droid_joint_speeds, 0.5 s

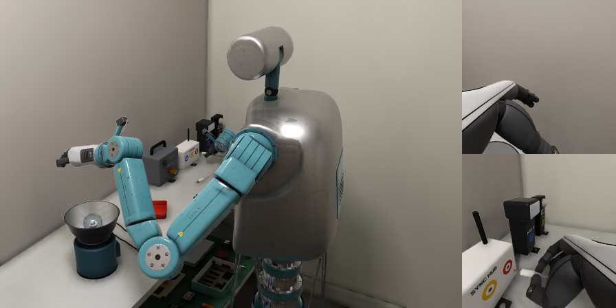R joints 0 14 19 112 -20 -70 101, 443 -515 37, 64 -10 -76, -15 -99 0, 0, tips 19 35 107, 20 55 108, 7 45 62. L joints 38 41 -11 129 37 -76 92, 547 212 314, 45 -70 -55, -84 -54 -1, 96, tips 15 12 123, 21 -106 124, 4 -106 125. Torso joints 288. Base. Camera -183 1228 878, 26 -87 -41, -95 -30 4

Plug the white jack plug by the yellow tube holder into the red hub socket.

[0.10, -0.05, -0.07, -0.06, -0.21, -0.12, 0.18, 1.00, -0.002, 0.000, 0.000, 0.000, 0.000, 0.000, 0.000, 0.000, 0.000, 0.00, 0.00, 0.00, 0.00, 0.00, 0.00, 0.00, 0.00, 0.000, 0.000, 0.000, 0.000, 0.000, 0.000, 0.000, 0.000, 0.000, 0.000, 0.000, 0.000, 0.000]
